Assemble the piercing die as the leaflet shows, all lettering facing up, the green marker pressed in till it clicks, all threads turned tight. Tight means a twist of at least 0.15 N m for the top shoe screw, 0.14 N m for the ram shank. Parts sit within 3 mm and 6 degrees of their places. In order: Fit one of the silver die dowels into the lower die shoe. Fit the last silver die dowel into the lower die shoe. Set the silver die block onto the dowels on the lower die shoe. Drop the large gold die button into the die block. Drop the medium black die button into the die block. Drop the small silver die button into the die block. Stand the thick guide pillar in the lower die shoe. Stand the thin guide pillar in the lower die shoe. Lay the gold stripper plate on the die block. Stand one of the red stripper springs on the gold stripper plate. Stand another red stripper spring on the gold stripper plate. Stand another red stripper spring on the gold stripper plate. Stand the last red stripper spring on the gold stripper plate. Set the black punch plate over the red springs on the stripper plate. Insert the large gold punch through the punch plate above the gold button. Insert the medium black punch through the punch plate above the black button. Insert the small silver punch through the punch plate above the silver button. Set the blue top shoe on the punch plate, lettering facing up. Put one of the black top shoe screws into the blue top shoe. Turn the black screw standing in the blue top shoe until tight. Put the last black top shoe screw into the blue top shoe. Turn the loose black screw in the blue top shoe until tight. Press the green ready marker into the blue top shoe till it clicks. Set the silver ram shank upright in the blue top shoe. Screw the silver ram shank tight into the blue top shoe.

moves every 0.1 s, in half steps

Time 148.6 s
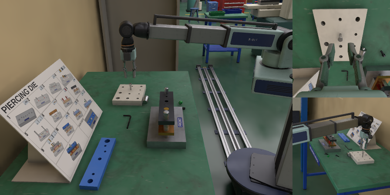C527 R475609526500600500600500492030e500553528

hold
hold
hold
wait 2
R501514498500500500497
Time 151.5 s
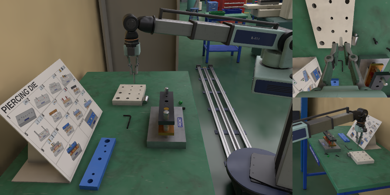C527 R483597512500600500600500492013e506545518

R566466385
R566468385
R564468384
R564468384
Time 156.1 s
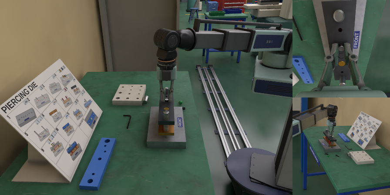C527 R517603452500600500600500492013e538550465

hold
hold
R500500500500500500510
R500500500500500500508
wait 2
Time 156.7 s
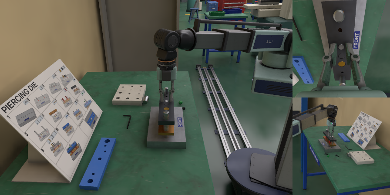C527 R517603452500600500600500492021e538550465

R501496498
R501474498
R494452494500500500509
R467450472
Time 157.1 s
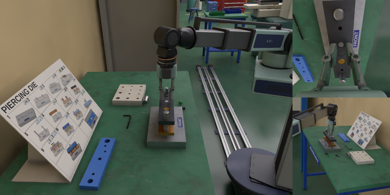C527 R517600452500600500600500492021e537547465

R436468445500502500518
R412498422
R400518414500502500512
R398530413500502500500
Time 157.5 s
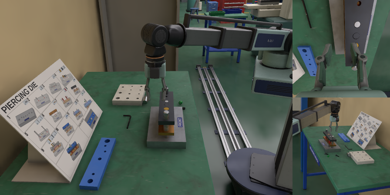C527 R504597441500600500600500491048e524545454

R398534413500502500509
R399536411
R401536412500502500509
R401536412
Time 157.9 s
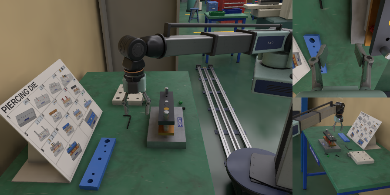C527 R486603425501600500600499490066e506549439

R401536412499502502509
R399536411499502502500
R398534413499502502508
R401540416
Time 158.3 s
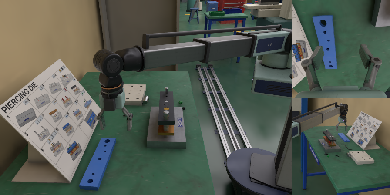C527 R469609410500600500599500489084e489555424

R410550421500502500500
R436558445
R466558470
R491542491
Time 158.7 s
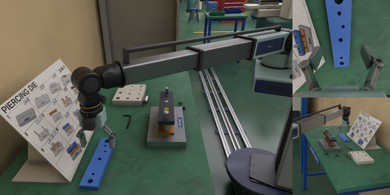C527 R456619399501600501599499488083e476563413

hold
hold
hold
hold
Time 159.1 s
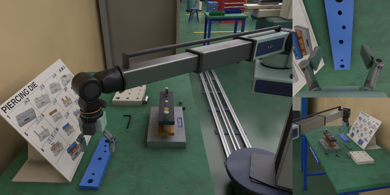C527 R456621399500600500599500488083e476565413

R500518500500500500487
R500534500500500500486
R498546499
R498546499
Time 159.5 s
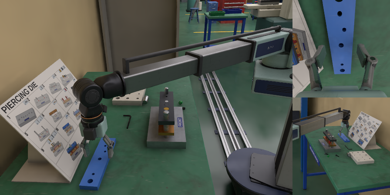C527 R456627399500600500599500488069e476569413

R500540500
R500536500
R500524500
hold
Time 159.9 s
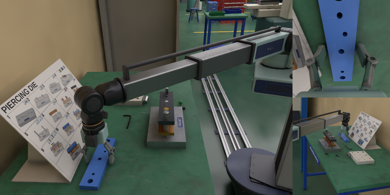C527 R456632399500600501599500488070e476575413

hold
hold
R500500500500500500474
hold
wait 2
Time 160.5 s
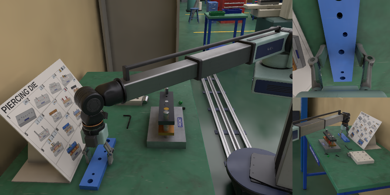C527 R456632399501600500599500488056e476575413

hold
hold
R500496500
R500476500
R500448500
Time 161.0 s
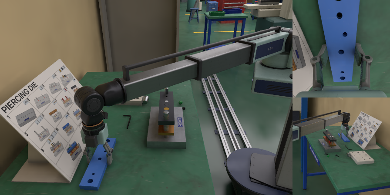C527 R456632399501600500599499488056e476575413

R500404500
R501368503
R505342504497496501500
R510350508497488501500
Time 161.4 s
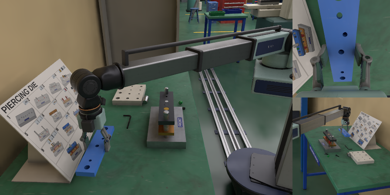C527 R456615399501600501599500489056e476560413

R522372516497468501500
R535408527500450500500
R544442534500438500500
R547462537500434500500
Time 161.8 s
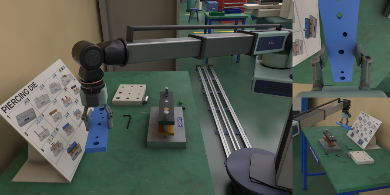C527 R461599403500600500599500514056e481545417

R547474537500432500500
R547478537500432500500
R547480537500432500500
R547480537500434500500
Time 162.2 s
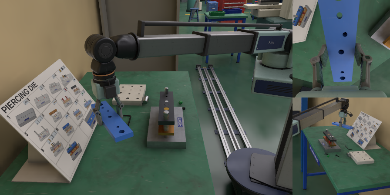C527 R468596409500600500585500553056e489543423

R547480537500434500500
R547480537500434500500
R547480537500434500500
R547480537500434500500
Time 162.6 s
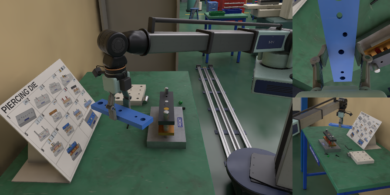C527 R476595415500600500556500583056e497541429

R547480535500432500500
R547480535500432500500
R547480535500432500500
R547480537500434500500
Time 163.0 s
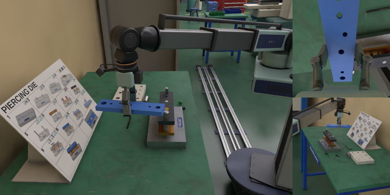C527 R484593421500600500518500598056e505540435

R547480537500434500500
R547480537500432500500
R547480537500432500500
R547482537500432500500
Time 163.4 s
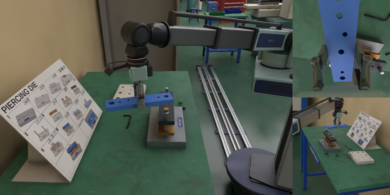C527 R492591427500600500477500597056e513539441

R547482535500434500500
R547482535500432500500
R547480535500432500500
R547480537500432500500
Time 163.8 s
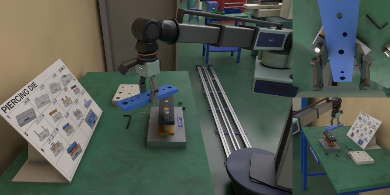C527 R500590433500600500439500579056e521538447

R547480537500434500500
R547480535500434500500
R547482535500432500500
R547486535500432500500
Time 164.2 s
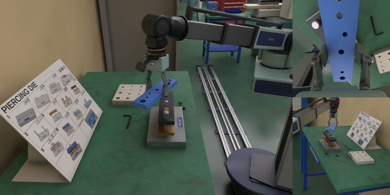C527 R508588439500600500412500548056e529537453

R547494537500432500500
R544504534500438500500
R532522523500456500500
R517536512500476500500
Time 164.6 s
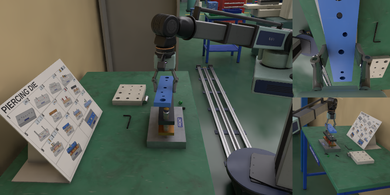C527 R515590445500600500401500513056e536539458

R505530504
hold
hold
hold
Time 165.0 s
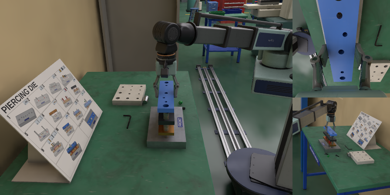C527 R516596445500600500400500509056e536543459

hold
hold
hold
R504488501500498500500
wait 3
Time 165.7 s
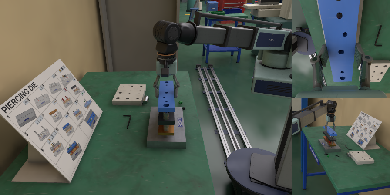C527 R516595445500600500400500508056e537543459

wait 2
R500494500
R500498500
R500502500
R502502501
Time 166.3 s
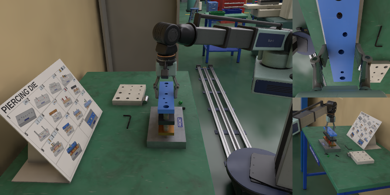C527 R516597445500600500400500508056e537544459

R502502501
R502502501
R502502501
R501504503
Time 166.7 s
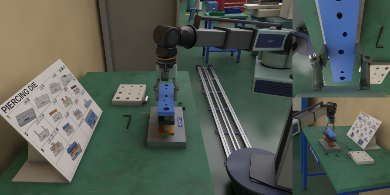C527 R516599445500600500400500508056e537546459

R501502503
R502502501
R502502501
R502502501
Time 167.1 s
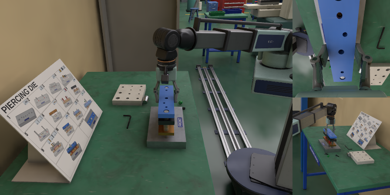C527 R516601445500600500400500508056e537548459

R502502501
R502502501
R502504501
R502502501
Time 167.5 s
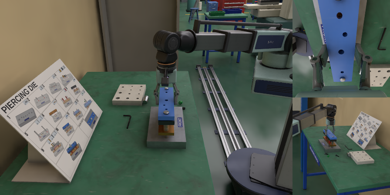C527 R516604445500600500400500508056e537550459

hold
hold
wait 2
R502500501500500500512
hold
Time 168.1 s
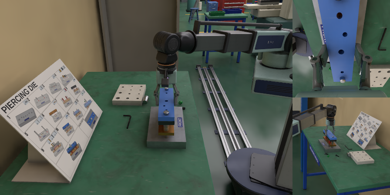C527 R516604445500600500400500508058e537551459

hold
R498504499
hold
hold
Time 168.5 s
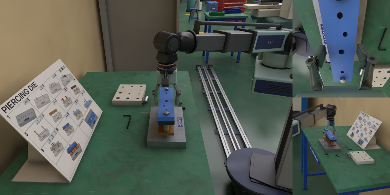C527 R516604445500600500400500508068e537551459

hold
hold
hold
R498502499
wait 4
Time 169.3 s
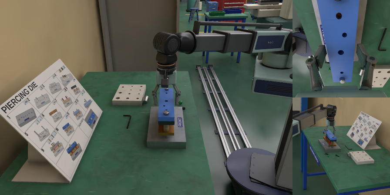C527 R516605445500600500400500508068e537551459

R500474500
R501446503500502500500
R506410506500510500500
R510398514498524499493
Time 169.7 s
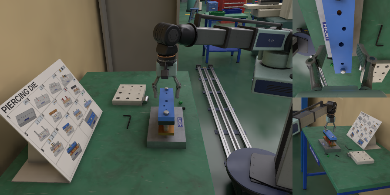C527 R516595446500600500401500511068e537545459

R520420528496548501500
R528458541495570503489
R536496550495586503500
R537516553495592503495
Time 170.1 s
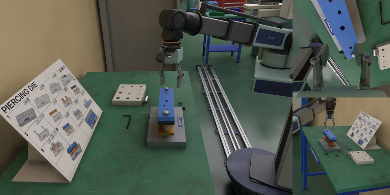C527 R521587453498600497414500550053e542536466

R537526553494592504500
R537528553494592504495
R537528553496592507500
R537528553496592507495
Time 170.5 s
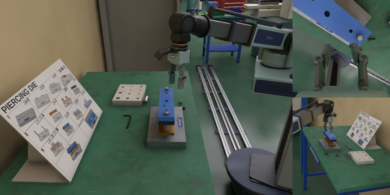C527 R528592462493600496453500588042e551541475

R537528553497592508500
R537528553497592508496
R537528554500592506500
R537530554502592507495
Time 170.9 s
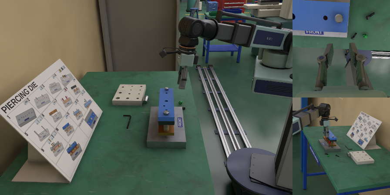C527 R534597471487599501506500600033e561546482

R539540555502590507500
R538556551502588507500
R531584540503570505500
R518606527503548503500
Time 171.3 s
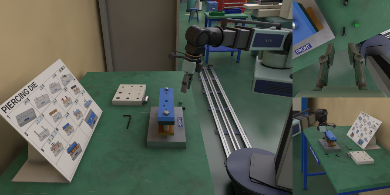C527 R540608479486599509552500585031e569554486

R510606514501524503500
R504584506499510502497
R502548501500502500497
R500522500500500500500
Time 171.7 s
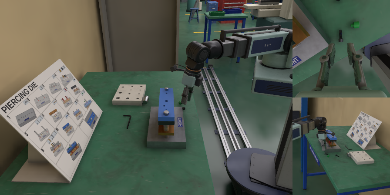C527 R541622480486598510558500581028e571567487

hold
hold
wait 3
R500520500500502500496
R498540499
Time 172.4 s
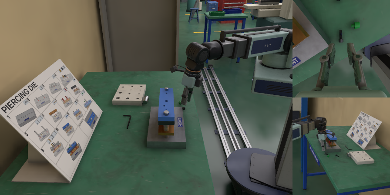C527 R541623481486598510558500581028e571568487

R498552499
R498546499
R500530500
hold
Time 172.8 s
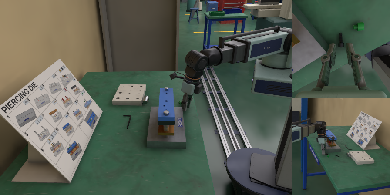C527 R541631480486598510559500581024e570575487

hold
hold
R500500500500500500483
hold
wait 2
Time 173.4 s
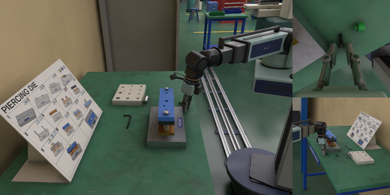C527 R541631480486598510559500581013e570575487

hold
hold
R500496500
R500476500
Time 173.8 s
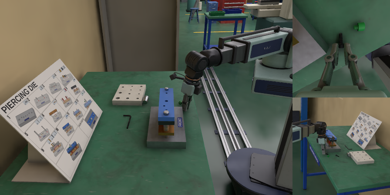C527 R541631480486598510559500581012e570575487

R500448500
R500412500
R500386500
R500372500
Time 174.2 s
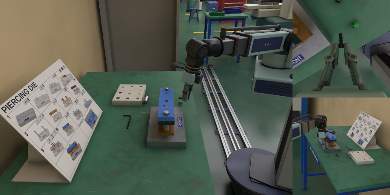C527 R541616480486598510559500581012e570565487

R497368495499500497500
R487378477489504484500
R474394451477510467500
R459424427463516452500
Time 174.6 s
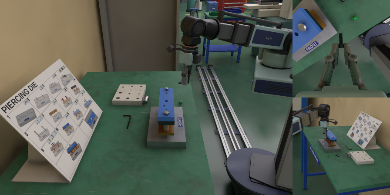C527 R538595476497600502562500579012e564546486

R449452407452520442500
R445470399445522437500
R442478396439522435500
R441478394436522439500
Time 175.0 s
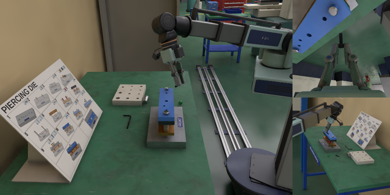C527 R529589458530590470571500570012e538542485

R440480396436522440500
R440478396433522442500
R440480396432522446500
R443490401432522450500
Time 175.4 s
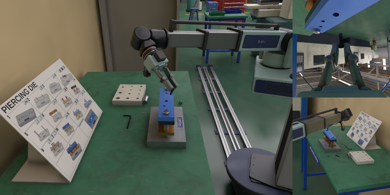C527 R520586443549562439578500562012e516554486

R445504412439520456500
R463528439458514469500
R479544468476508484500
R495538490
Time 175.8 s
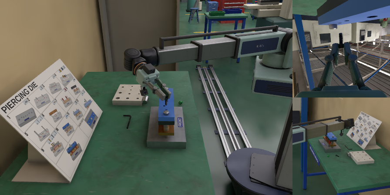C527 R513590431552531421584500555012e507571485

hold
R500506500
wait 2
R500502500
R500506500499500497500
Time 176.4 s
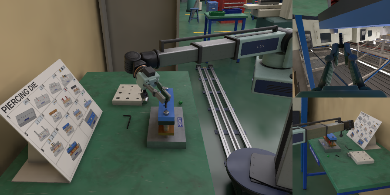C527 R513592431552531420584500554012e507574485

R500510500497502497500
R500510500
R500510500498500499500
R500512500
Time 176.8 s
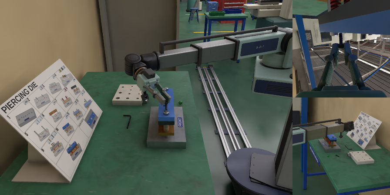C527 R513594431552529419584500554012e507577485

R500514500
R500514500
R500512500502500501500
R500512500
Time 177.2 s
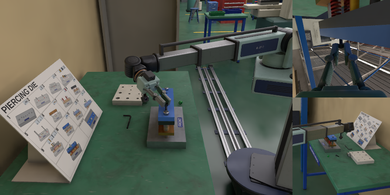C527 R513596431552529420584500554012e507579485

R500512500
R501512498502500501500
R501510498
hold
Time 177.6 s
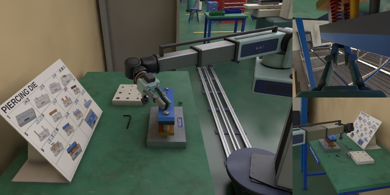C527 R513598431552530420584500554012e507580485

R500504500
hold
hold
hold
R500500500500500500510
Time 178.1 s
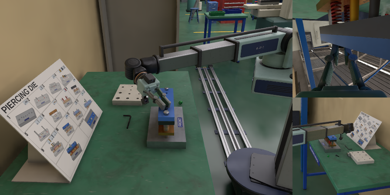C527 R513598430552530420584500554012e507580485

R500500500500500500508
hold
hold
R500486500
